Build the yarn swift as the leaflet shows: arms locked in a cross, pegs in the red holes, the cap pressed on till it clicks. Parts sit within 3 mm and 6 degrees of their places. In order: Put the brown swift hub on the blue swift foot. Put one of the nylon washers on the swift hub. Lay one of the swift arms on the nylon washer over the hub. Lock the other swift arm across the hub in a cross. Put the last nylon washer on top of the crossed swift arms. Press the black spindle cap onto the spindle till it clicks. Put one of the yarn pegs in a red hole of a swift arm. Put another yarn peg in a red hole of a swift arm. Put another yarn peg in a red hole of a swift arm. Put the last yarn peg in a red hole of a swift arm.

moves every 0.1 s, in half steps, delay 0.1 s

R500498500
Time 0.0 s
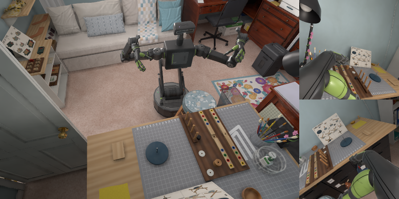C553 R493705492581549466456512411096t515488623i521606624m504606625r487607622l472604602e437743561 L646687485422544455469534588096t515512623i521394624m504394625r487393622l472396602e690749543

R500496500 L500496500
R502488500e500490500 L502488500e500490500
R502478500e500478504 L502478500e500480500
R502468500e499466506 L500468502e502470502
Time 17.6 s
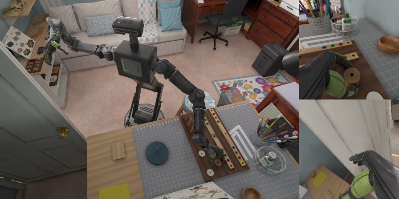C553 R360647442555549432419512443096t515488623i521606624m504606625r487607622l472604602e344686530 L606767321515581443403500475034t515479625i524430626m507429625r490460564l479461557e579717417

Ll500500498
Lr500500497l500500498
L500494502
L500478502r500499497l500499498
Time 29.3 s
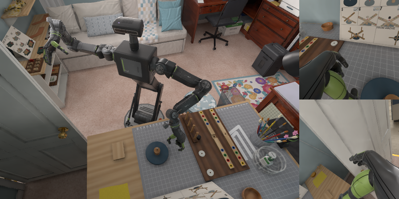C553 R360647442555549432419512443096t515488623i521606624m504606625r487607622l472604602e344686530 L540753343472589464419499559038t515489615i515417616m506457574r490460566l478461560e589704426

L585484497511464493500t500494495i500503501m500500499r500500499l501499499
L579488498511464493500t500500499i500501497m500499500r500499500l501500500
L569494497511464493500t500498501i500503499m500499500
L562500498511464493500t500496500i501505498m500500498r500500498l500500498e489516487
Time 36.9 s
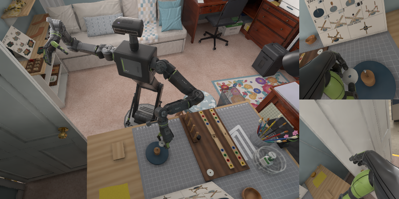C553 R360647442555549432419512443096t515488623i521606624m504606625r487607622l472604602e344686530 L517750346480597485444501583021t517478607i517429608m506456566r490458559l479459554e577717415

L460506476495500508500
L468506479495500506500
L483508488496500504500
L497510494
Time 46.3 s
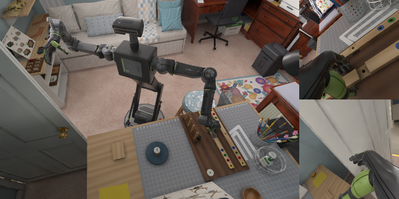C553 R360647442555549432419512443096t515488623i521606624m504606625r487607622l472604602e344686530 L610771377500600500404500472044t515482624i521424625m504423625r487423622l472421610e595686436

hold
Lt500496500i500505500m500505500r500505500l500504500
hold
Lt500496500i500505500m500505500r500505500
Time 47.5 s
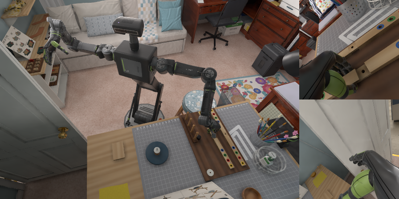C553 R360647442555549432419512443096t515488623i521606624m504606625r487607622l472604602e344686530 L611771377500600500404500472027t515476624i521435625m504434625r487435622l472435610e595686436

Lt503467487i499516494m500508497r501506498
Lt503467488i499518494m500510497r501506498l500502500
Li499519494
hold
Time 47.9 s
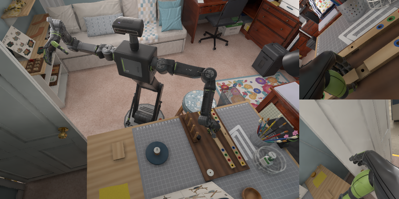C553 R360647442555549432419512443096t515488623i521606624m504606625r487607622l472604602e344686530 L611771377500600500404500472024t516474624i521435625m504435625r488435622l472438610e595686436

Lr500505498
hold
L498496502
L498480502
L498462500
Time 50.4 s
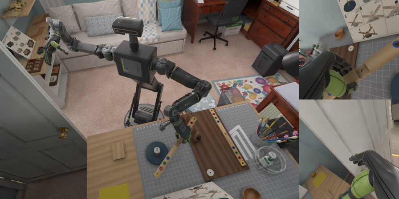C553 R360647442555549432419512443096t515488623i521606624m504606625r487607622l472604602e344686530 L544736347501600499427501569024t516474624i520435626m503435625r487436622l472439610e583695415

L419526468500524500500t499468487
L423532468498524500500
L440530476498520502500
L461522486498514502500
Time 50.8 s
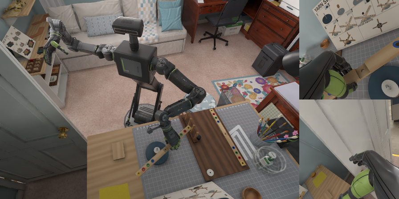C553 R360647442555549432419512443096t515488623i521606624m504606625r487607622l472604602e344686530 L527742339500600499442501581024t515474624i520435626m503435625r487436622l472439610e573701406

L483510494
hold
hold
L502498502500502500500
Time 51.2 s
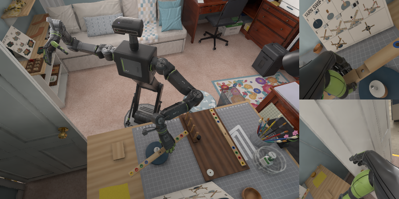C553 R360647442555549432419512443096t515488623i521606624m504606625r487607622l472604602e344686530 L521745337500600499447501585024t515474624i520435626m503435625r487436622l472439610e570703404

L502498502
hold
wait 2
L502496502
L504496502
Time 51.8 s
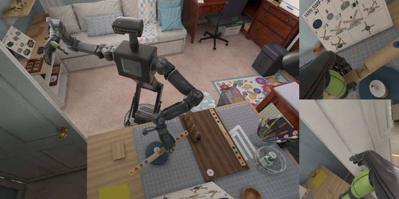C553 R360647442555549432419512443096t515488623i521606624m504606625r487607622l472604602e344686530 L522745337500600499448501585024t515474624i520435626m503435625r487436622l472439610e571703404

Lt498468487
hold
hold
L490500521498500504500
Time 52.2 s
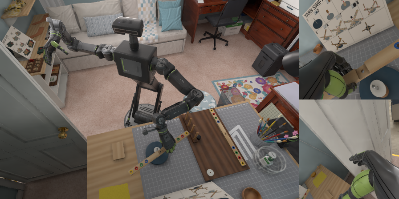C553 R360647442555549432419512443096t515488623i521606624m504606625r487607622l472604602e344686530 L522745337500600499448501585024t514474624i520435626m503435625r487435622l472439610e571703404

L478502538495500506500
L476504542495500506500
L480504534495500506500
L490508521
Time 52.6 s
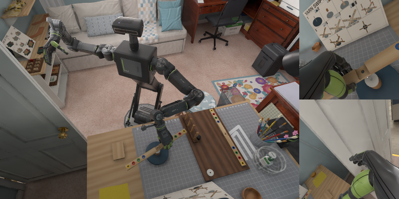C553 R360647442555549432419512443096t515488623i521606624m504606625r487607622l472604602e344686530 L518746343497600496448502585024t513474624i520435626m503435625r487435622l472439610e572703405

L499512508t501468488i501519493
L504512502
L504510500
L502506502i499517494
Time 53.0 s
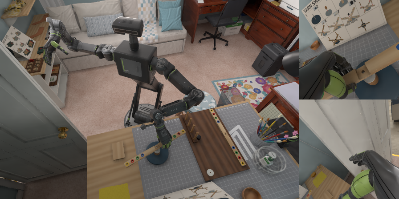C553 R360647442555549432419512443096t515488623i521606624m504606625r487607622l472604602e344686530 L517749345496600495448502585024t513474624i522436625m504435625r487434622l472439610e573704406

L502502502
hold
Lt502468487
hold
L502494502
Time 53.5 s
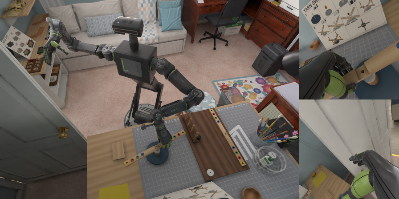C553 R360647442555549432419512443096t515488623i521606624m504606625r487607622l472604602e344686530 L517750345496600495448502585024t513474624i522436625m504435625r487434622l472439610e573705406

L502488502
L502486500
L500486500t503467488l501501499
L500488502
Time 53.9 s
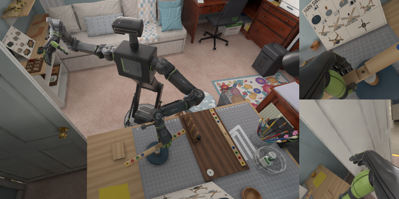C553 R360647442555549432419512443096t515488623i521606624m504606625r487607622l472604602e344686530 L517748345496600496448502585024t513474624i522436625m504435625r487435622l472439609e573704406

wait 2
L502498502
hold
L502502500500500498500
L500506498502500496500
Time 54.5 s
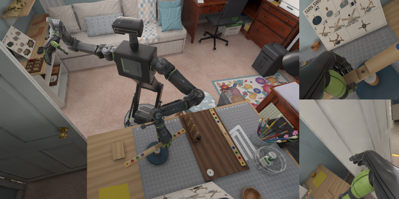C553 R360647442555549432419512443096t515488623i521606624m504606625r487607622l472604602e344686530 L517747345496600496448502585024t514474624i522436625m504435625r487435622l473440609e573704406

L500508498t504467488
L502506500
L502506502
L500506502
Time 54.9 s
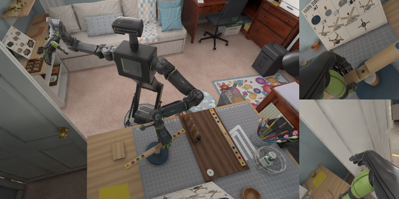C553 R360647442555549432419512443096t515488623i521606624m504606625r487607622l472604602e344686530 L517749344498600497448502585024t515474624i522435626m504435625r487435622l473440609e572705405

hold
hold
hold
hold
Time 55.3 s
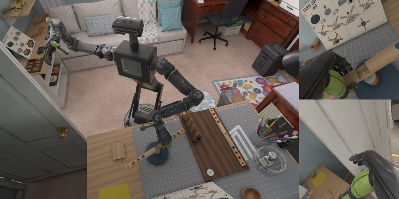C553 R360647442555549432419512443096t515488623i521606624m504606625r487607622l472604602e344686530 L517750345498600497448502585024t515474624i522435626m504435625r487435622l473440609e572705405

L502516500e502496500
L502534500498500502500
L502536500
L502528500t502475492i499514495m501507497r500504499
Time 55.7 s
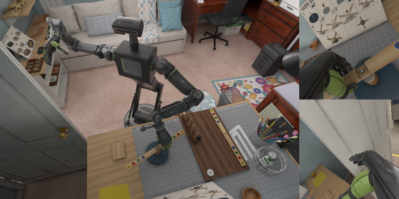C553 R360647442555549432419512443096t515488623i521606624m504606625r487607622l472604602e344686530 L517754344497600496448502585024t515474624i522435626m504435625r487435622l473440609e572705406

L502514500498498500500t500491498i500505499m500502499r500501500
Lt500501500i500499500m500499500r500499500l500499500
Lt500503500i500496500m500497500r500497500l500496500
Lt501504500i500495500m500495500r500495500l500494500
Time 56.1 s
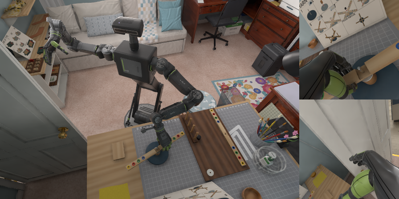C553 R360647442555549432419512443096t515488623i521606624m504606625r487607622l472604602e344686530 L517758344497600495447503585027t515476624i522435626m504434625r487435622l473439609e572707406

Lt501509500i500488500m500489500r500489500l500488501
Lt500507500i500491500m500491500l500487501
Lt500503500l500489500
Lm500499500
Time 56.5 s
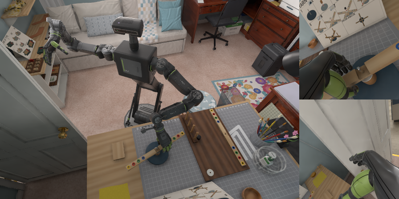C553 R360647442555549432419512443096t515488623i521606624m504606625r487607622l472604602e344686530 L517758344497600495447502585044t515484624i522424626m504425625r487425622l473427610e572707406

hold
L502494502t500499500i500501500
L504476502
L510458503
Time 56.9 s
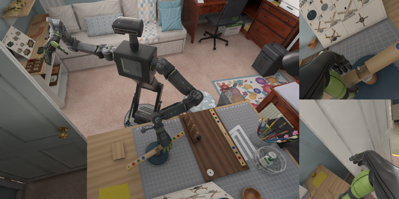C553 R360647442555549432419512443096t515488623i521606624m504606625r487607622l472604602e344686530 L517758344497600495447503585045t515483624i521423626m504424625r487423622l473422609e572707406

L525456509500494500500
L545464515500486500500
L570470523502476500500
L589470529502472500500
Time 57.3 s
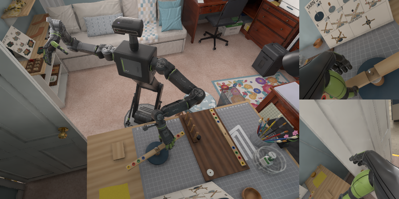C553 R360647442555549432419512443096t515488623i521606624m504606625r487607622l472604602e344686530 L522750346498600495443503582044t515483624i521424626m504424625r487423622l473422609e575703408

L599470532502470500500
L601470532500468500500
L599470532502468500500
L599472532502470500500
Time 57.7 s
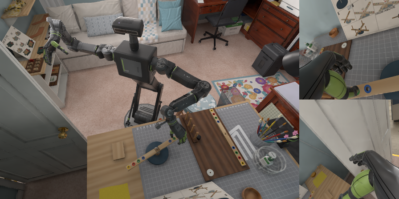C553 R360647442555549432419512443096t515488623i521606624m504606625r487607622l472604602e344686530 L545743353499600495424502565044t515483624i521424626m504424625r487423622l473422609e587694421

L601476532502470498500
L601480532502468498500
L601486532502468498500
L601496532500468500500
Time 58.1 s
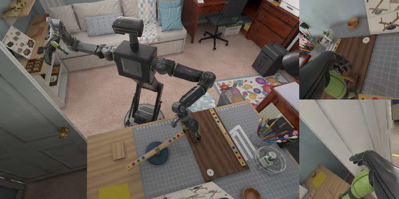C553 R360647442555549432419512443096t515488623i521606624m504606625r487607622l472604602e344686530 L564739359500600497413501549044t515483624i521424626m504424625r487423622l473422609e593688430

L601508532502468500500
L601516532502468500500
L599524532502468500500e510484537
L597532532502468498500
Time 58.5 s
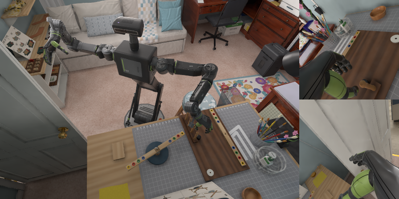C553 R360647442555549432419512443096t515488623i521606624m504606625r487607622l472604602e344686530 L586740366500600498404500527044t515483624i521424626m504424625r487423622l473422609e596681441

L595536532500468498500
L595536532500468500500
L593536530500470500500
L593536530502470500500
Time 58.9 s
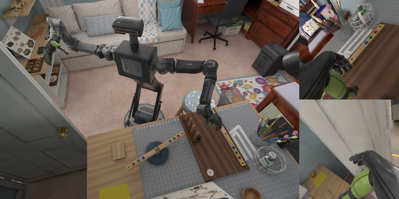C553 R360647442555549432419512443096t515488623i521606624m504606625r487607622l472604602e344686530 L609749374500600498400500500044t515483624i521424626m504424625r487423622l473422609e597678446

L589536529502470498500
L582534526502472498500
L562524520500478500500
L543516514500486500500
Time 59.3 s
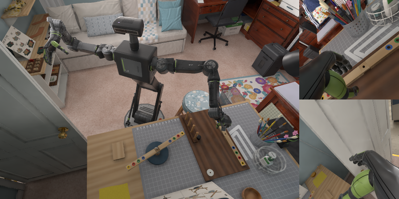C553 R361647442555549432419512443096t515488623i521606624m504606625r487607622l472604602e344686530 L628757380500600500402500479044t515483624i521424626m504424625r487423622l473422609e597679445

L521506508
L506500505500498498500
hold
hold
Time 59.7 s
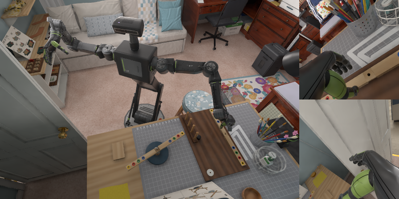C553 R361647442555549432419512443096t515488623i521606624m504606625r487607622l472604602e344686530 L632759381500600500403500474044t515483624i521424626m504424625r487423622l473422609e597680444

hold
hold
L496498498
hold
hold
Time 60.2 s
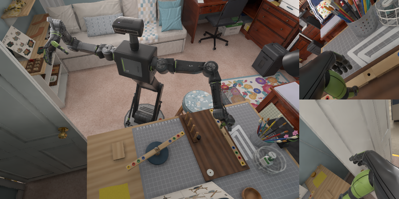C553 R361647442555549432419512443096t515488623i521606624m504606625r487607622l472604602e344686530 L632759381500600500403500474044t515483624i521424626m504424625r487423622l473422609e597680444

L498498500
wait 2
L500518502
L500538502
L500542500
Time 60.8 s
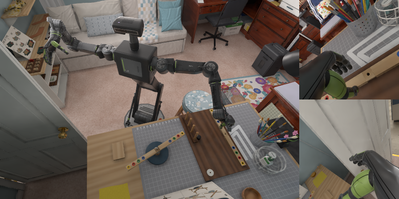C553 R360647442555549432419512443096t515488623i521606624m504606625r487607622l472604602e344686530 L631760381500600500403500474044t515483624i521424626m504424625r487423622l473422609e597680443

L500538500
L498534500
L498528500
L498514502
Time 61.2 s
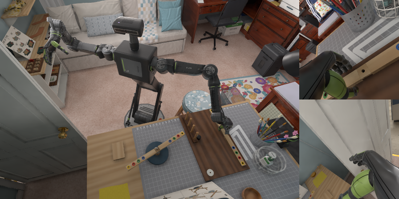C553 R361647442555549432419512443096t515488623i521606624m504606625r487607622l472604602e344686530 L632769381500600500403500474044t515483624i521424626m504424625r487423622l473422609e596683440

hold
hold
Lt499495500i500506500m500505500r500506499l500506500
hold
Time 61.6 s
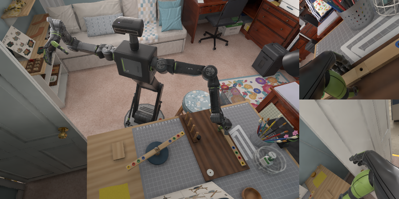C553 R360647442555549432419512443096t515488623i521606624m504606625r487607622l472604602e344686530 L631771381500600500403500474044t516483624i521424626m504424625r487423622l473422609e596683439

Li500506500m500505500r500506500l500505500
Lt500496500i500506500m500505500r500505500l500505500
Lt500496500i500506500m500505500r500505500l500505500
L500500500t500495500i500501500m500505500r500505500l500505500
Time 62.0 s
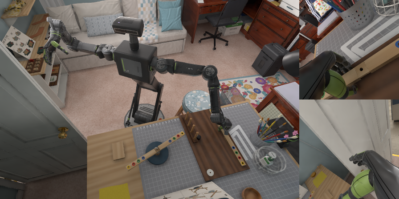C553 R360647442555549432419512443096t515488623i521606624m504606625r487607622l472604602e344686530 L631771381500600500403500474032t515478625i521432626m504431625r487431622l473430609e596683439

Lt500495500m500505500r500505500l500505500
Lt500494500m500505500r500505500l500505500
Lt501492498i499506499m500502499r500501500l500504500
Lt502480494i499513497m500504498r501503499
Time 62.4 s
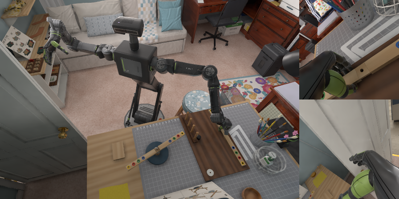C553 R360647442555549432419512443096t515488623i521606624m504606625r487607622l472604602e344686530 L631771381500600500403500474028t515477625i521432626m504435626r487435622l473436609e596683439

Lt503468488i499518494m501507496r501505498
Lt503466487i499517494m501509496
Lt503466487i499518494m501510496l500502500
hold
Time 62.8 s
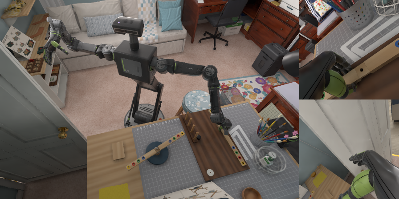C553 R360647442555549432419512443096t515488623i521606624m504606625r487607622l472604602e344686530 L631771381500600500403500474024t515474624i520435625m504435625r487435622l472438609e596683439

hold
hold
L500480500
L498464500
L492462495500504500500
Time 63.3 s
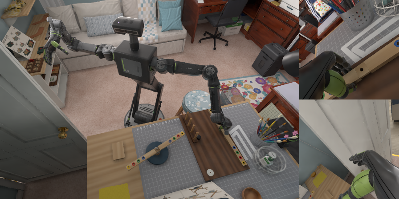C553 R361647442555549432419512443096t515488623i521606624m504606625r487607622l472604602e344686530 L631769381500600500403500474024t516474624i520435626m504435625r487436621l472439609e596683439

L483468490500510500500
L470476481500522500500i500520493
L461480472500530500500
L451482467500536500500
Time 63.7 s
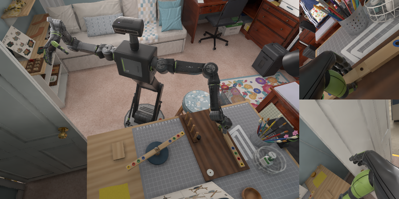C553 R361647442555549432419512443096t515488623i521606624m504606625r487607622l472604602e344686530 L627763378500600500401500486024t517474624i521435626m504435625r488436621l472439609e597681442

L447480466500536502500
L447480466498536502500e503504508
L449480465498538500500t500467487
L449480465500538500500
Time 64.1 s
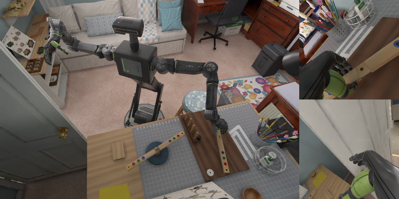C553 R360647442555549432419512443096t515488623i521606624m504606625r487607622l472604602e344686530 L615759369500600500401500516024t517474624i521435626m504435625r488436621l472439609e597681443

L447480464500538500500
L447480464498538500500
L447482464498538500500
L449480467500536500500
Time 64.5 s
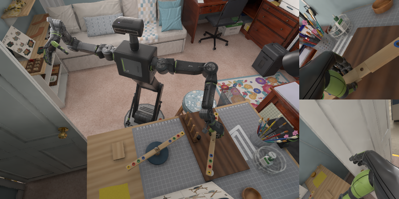C553 R360647442555549432419512443096t515488623i521606624m504606625r487607622l472604602e344686530 L605756362500600500408500540024t516474624i521435626m504435625r488436621l472439609e597681443

L447480466500536500500
L447480466500538500500
L447480464500538502500
L449480467498536502500
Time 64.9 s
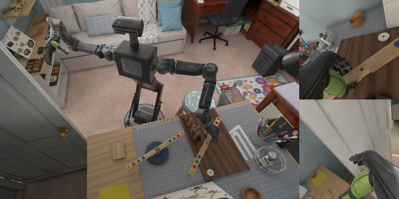C553 R360647442555549432419512443096t515488623i521606624m504606625r487607622l472604602e344686530 L593752354500600500425500567024t516474624i521435626m504435625r488436621l472439609e596682440

L447482466498536500500
L447484468500538500500
L447484470500538502500
L446484474498538502500
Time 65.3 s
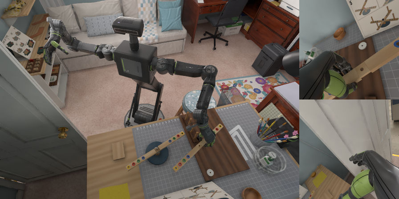C553 R360647442555549432419512443096t515488623i521606624m504606625r487607622l472604602e344686530 L582749346500600500447500585024t516474624i521435626m504435625r488436621l472439609e595684437

L444486476498536500500
L442488478500536500500
L442490478500538500500t499467487m500509497
L442490480500538500500
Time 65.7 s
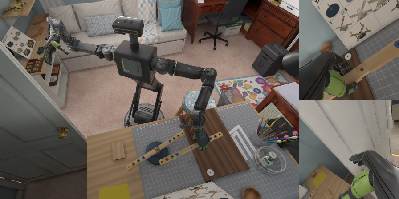C553 R360647442555549432419512443096t515488623i521606624m504606625r487607622l472604602e344686530 L571747342500600500469500595024t516474624i521435626m504435625r488436621l472439609e594686435

L440492482500538502500
L439492484500536502500
L439494486498536500500
L437496490498538500500
